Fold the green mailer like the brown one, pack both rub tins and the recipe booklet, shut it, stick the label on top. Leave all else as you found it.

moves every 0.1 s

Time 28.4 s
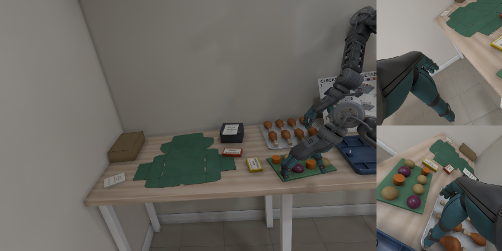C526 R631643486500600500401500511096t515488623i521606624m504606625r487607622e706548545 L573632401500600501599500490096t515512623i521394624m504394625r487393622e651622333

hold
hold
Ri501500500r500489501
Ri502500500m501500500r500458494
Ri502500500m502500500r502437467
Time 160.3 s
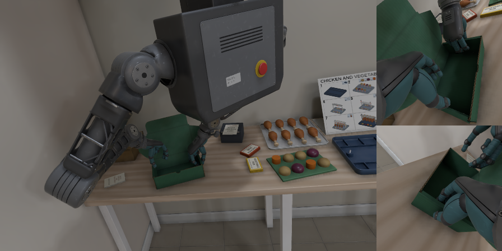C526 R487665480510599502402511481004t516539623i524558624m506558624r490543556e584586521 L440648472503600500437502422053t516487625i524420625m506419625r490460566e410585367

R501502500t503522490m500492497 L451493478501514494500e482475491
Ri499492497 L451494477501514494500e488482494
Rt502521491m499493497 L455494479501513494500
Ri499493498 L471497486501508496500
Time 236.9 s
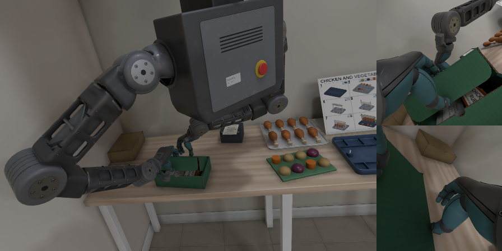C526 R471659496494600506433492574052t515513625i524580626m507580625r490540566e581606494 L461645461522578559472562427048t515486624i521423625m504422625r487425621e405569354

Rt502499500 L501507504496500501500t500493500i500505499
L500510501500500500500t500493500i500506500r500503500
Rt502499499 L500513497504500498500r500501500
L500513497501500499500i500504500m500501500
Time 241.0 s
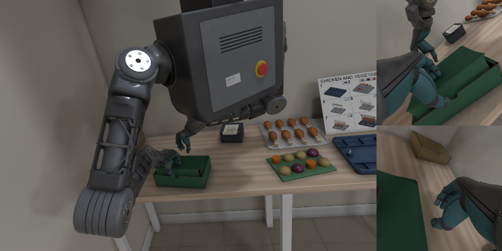C526 R470655498495600507437491577030t515524625i524569625m507570626r490540566e579606493 L460652459509596525464527410053t515485625i520417625m504416625r487421621e444587339

R495515493 L502504502500500500500i501505500m500505501
R498507494 Lt500499500i500501500m500500501
R500503497 L501504500499500500500t501492499i500504500m499501500
Lt501486498i500507499m500502500
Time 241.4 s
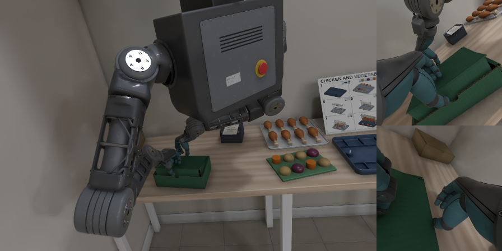C526 R468659496495600507437491577029t514525624i524569625m507570626r490540566e577607492 L461652459509596526465528411048t515483624i521421625m504419625r487421621e444587339

Lt500502500i500501500
Rt502499500 Lt500506500
Lt500503500i500502500r500502500
R500501499 L501505500500500500500t500501500i500505500m500504500r500505500
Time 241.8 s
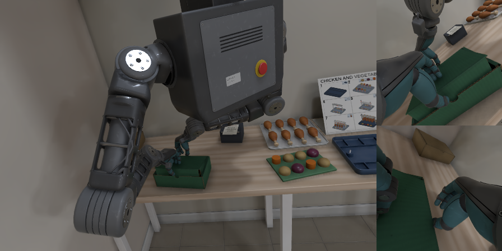C526 R468659496495600507437491577029t514525624i524569625m507570626r490540566e577607492 L461652460510596526465528411048t515484624i521421625m504420625r487421621e444587340

R500501498t502498500 L501505500501500499500r500505500
R500501497 L502505501502501499500m500504500r500505500
R499501497 L502505501502501499500i500504500m500504500r500504500
L502505501503500499500i500504500m500504501
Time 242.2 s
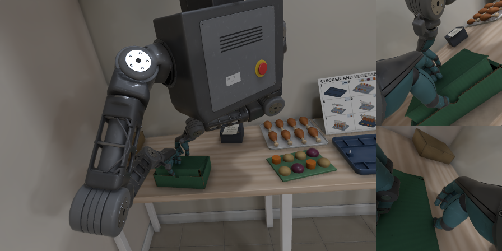C526 R468659496495600507437491577029t514526624i524569625m507570626r490540566e577607492 L461652460511595530465532412045t515485624i521425625m504425624r487428621e441587340

Rt503497501 L502505501503500499500t500497500i500500501m500499501
Rt504497501 Lt500491499i500502500m500499500
R500501498t504496501 Lm500499500
Rt505496501 Lm500501500
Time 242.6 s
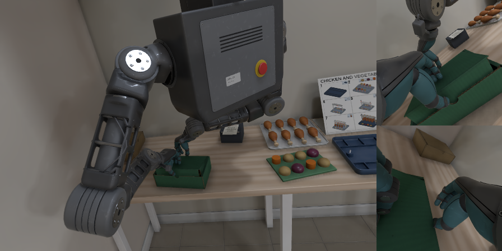C526 R468659496495600507437491577029t513525624i524569625m507570626r490540566e576607492 L461652460512594532465534413045t515486624i521426625m504425625r487429621e440586340

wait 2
R500501497t506496500 L502504502
L502503503
R500501496 L502502504
Rt507495501 L502502505
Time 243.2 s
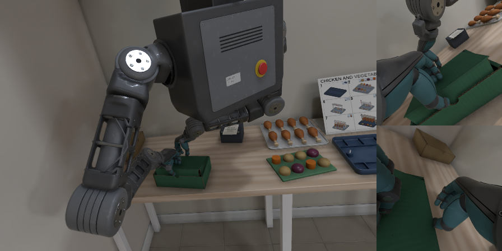C526 R468659496495600507437491577028t513526624i524569625m507570626r490540566e576607492 L461652461512594532465534413045t515487624i521427625m504426625r487429621e440586340

R499501495 L502502505
R499501494 L502502505
Rt508494501
Lt501489499
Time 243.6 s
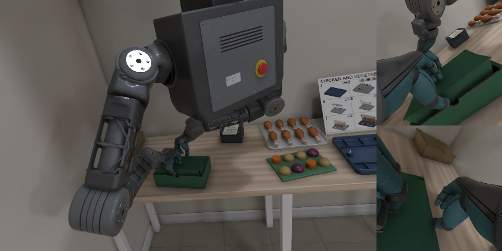C526 R468659496495600507437491577028t514526624i524569625m507570626r490540566e576607492 L462652462512594531465534413045t515487624i521428625m504426625r487429621e441587341

Li500499500
hold
Rt509493502
R499500496500499501500 L502497503499500500500t501488499i500501500
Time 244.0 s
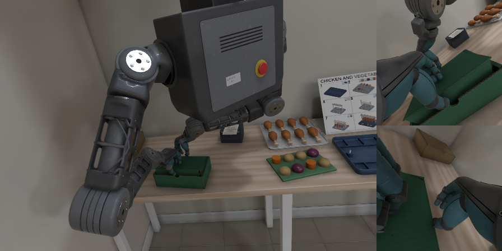C526 R468659496495600507436491577029t514525624i524569625m507570626r490540566e576607492 L462652462512594531465533413045t515487624i521427625m504426625r487429621e441587341

R500500495502497503500t509493501 L502494504497500500500t501487499i500502500
R500500496503496504500t509493501 L502491505495500501500t501486499i500503500
R500500496504495504500 L502489505494500502500t501485499m500501500
R500501496503495504500 L501489504494500502500t501484498i500503499
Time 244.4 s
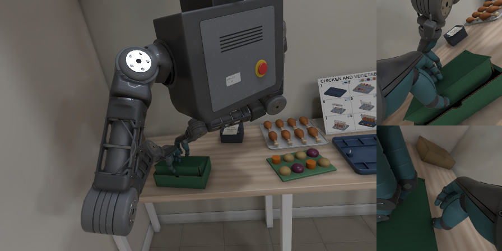C526 R467658496490599511432485572031t516524625i524569625m507570626r490540566e579606493 L462649462510597523464525410043t515485624i521429625m504426625r487429621e445590342

R500501496503496503500 L501489504494499501500t501484498i500504499e512510507
R501501496502497502500t507494500 L501490504494500501500t501484497i500504499m500501499e511510508
L502490504494500501500t501482497i500508499m500504499r500502500e507509509
Rt505495500 L501493503496500501500t501482497r500503500e503506507
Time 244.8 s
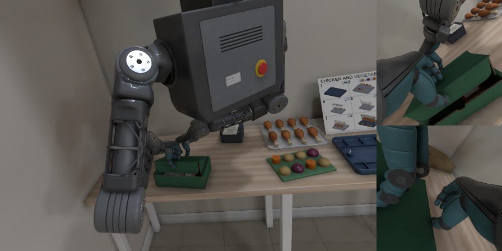C526 R468658496487598513430481569030t518524625i524569625m507570626r490540566e580605494 L462645463508599514464516408037t515481624i521429625m504429624r488430621e449593345

Li500509499m500503500e501504503
R500502496t503495500 Li499509498
Lt500491499i499506499m500501500
Rt502494500 Lt500495499i500503499m500499500
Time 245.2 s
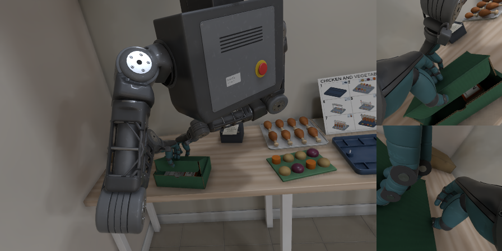C526 R467658496487598513430481569030t518524624i524569625m507570626r490540566e580606494 L462644463508599514464516408036t515480624i521430625m504429624r488432621e449594345

L501503500501500500500
R501502498t501494501 L501506498503500500500t500494499
R501502499 L501508497505501499500i500502500
R502502499t501495501 L500510496505501499500
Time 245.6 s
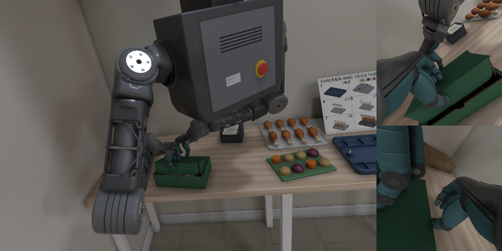C526 R467658496487598513430482569032t517523625i524569625m507570626r490540566e580606494 L462646462509598518464520409039t515483624i521430625m504428624r488432621e449593343

Rt500496500 L500510496505500498500
R502502499t500497500 L501509496504500499500t500490499i500502500
L501507497
Rt500497500 L501504500501501500500t500490499
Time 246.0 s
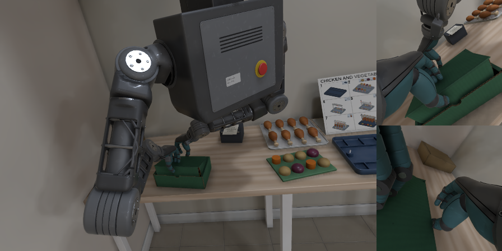C526 R468658496487598513430482569032t516522624i524569625m507570626r490540566e581605494 L461649461510597522465524410040t515484624i521428625m504428624r488432621e447590341

Rt499498500
hold
Rt500499501
Rt500499501
L502500501t500494499i500502499
Rt501500500 L502499501499500501500t500499500i500501500
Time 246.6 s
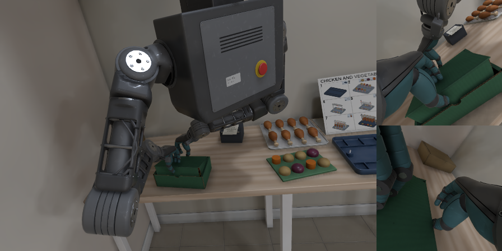C526 R468658495487598513430482569032t515522625i524569625m507570626r490540566e581606494 L461649461510597522464525410041t515484624i521428625m504428624r488432621e446590341

L502499501498500502500t500502500i500498500m500498500r500498500
Rt501501500 L501500499498500502500t500503500i500496500m500496500r500496500
R503497502500501500500 L500501497t500506500i500489500m500492500r500488500
R509486506498504499500 L499502495499500500500t500506500i500490500m500492501r500487500
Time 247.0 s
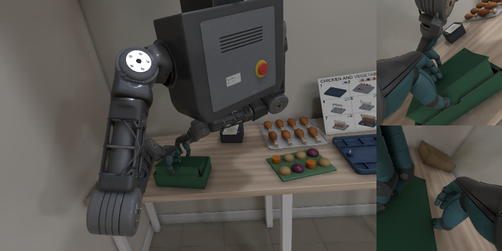C526 R468658496487598513430482569031t515523625i524569625m507570626r490540566e581605494 L462649460508598520464522409050t515488624i521423625m504423624r487426622e448590341

R515474509496506497500 L498504494499500500500t500502500m500494501r500490500
R516467509495507495500t500501499e505495508 L498507493498500501500
R512469505495507495500e499497506 L498511492m500498500
R506482502 L498513493
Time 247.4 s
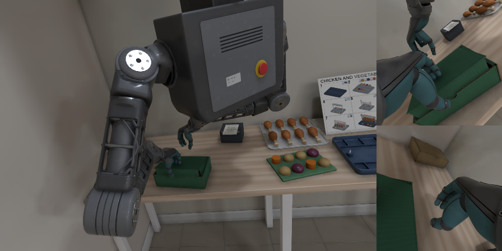C526 R474646498493599507436490576030t515524624i524569625m507570626r490540566e584604496 L461651458507598518464520409059t515490624i521417625m504415625r487417622e447589340

R502495500 L498513495
R500500500500500499500 L499513496500500500500m500503500
L500511498501500499500
Lm500504500
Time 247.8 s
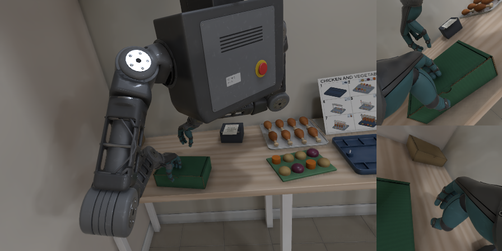C526 R475645498495600506437492577030t515524624i524569625m507570626r490540566e583604496 L460656456507598519464521409060t515490624i521416625m504414625r487417622e446588339

L500503499
Lm500504500
Lm500505500
R500493499 L501496499500500500500t500491500i500510500m500510500r500510500
R501474498499499499500 L505479497502500499500t500488500i500512500m500512500r500512500
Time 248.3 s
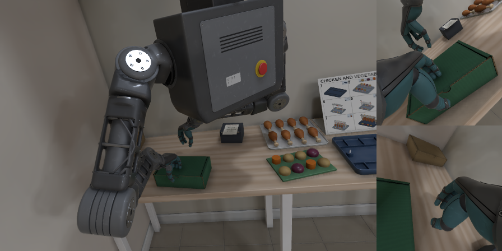C526 R475644498495600507437492577030t515524624i524569625m507570626r490540566e583604496 L460656456508598520464522409055t515488625i521419625m504418625r487419622e445588339

R502456497498498498500 L510467495506499498500t500489500i500512500m500512500r500512500e506485484
R502448497498497498500 L517471493512497497500t500490500i500511500m500512500r500511500e505478479
R502449497498497498500 L524482491515496495500t500491500i500505500m500505500r500505500e496474480
R502450496498497498500 L526487490517496494500t500497500i500505500m500505500r500504500e479473486
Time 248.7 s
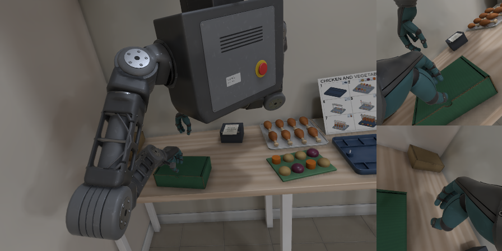C526 R476625497497600504434495575030t515524624i524569625m507570626r490540566e579603499 L467645454511593534468536412026t515474625i521434625m504433625r487434622e445580332

R501449497498497498500 L526489494517496494500t500499500i500501500m499500500
R501449497498498497500e472498510 L529493501517496494500t500495498i500504499m500502499
R502457498498498498500e472496508 L532496512515497495500t500497500i500501500m500502500
R501476499 L532501525511499497500t500495499i500503500
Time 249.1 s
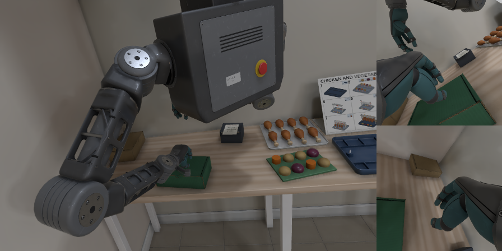C526 R476605495499600501431499573030t515524624i524569625m507570626r490540566e569602503 L478642454516582555477557421019t515470624i521437625m504435625r487435622e434576334

R502493499 L533505535507500498500t501490497i500505498m500503499
R501500500500500499500 L532507540506500498500t500501500i500499500m500501500
L531508541505500498500m500500501
L530508540505501498500m500499501
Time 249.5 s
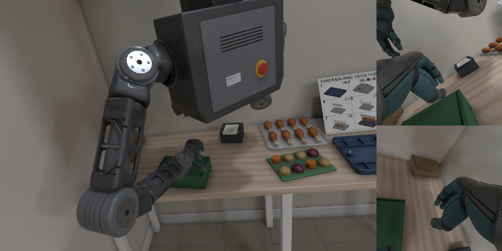C526 R477603495500600500431500572030t515524624i524569625m507570626r490540566e568602503 L492644470518576562479565427016t515468623i521437625m504436625r487435622e445592344

L531508539505501498500
L530508539506501499500
L530508540505500499500
L531508540505500498500
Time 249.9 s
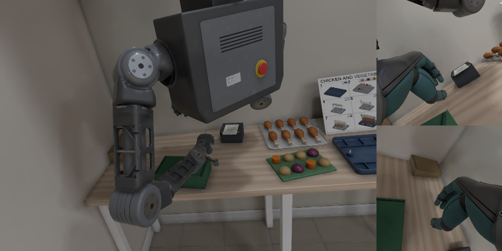C526 R477603495500600500431500572030t515524624i524569625m507570626r490540566e568602503 L505647486520571568479571432019t515470624i521436625m504436625r487435622e453603359

R500500500 L531507540505500498500
L530508539505501498500
L531508539505501498500
L531508540505501498500e509511552
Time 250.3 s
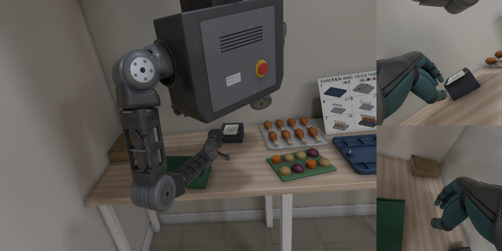C526 R477603495500600500431500572030t515524624i524569625m507570626r490540566e568602503 L519650502523565573481576438019t515470624i521436625m504436625r487435622e459610378

L527506534504500499500e509507545
L514504519502500500500e506503525
L504502504e502500507
L499501499500500500500
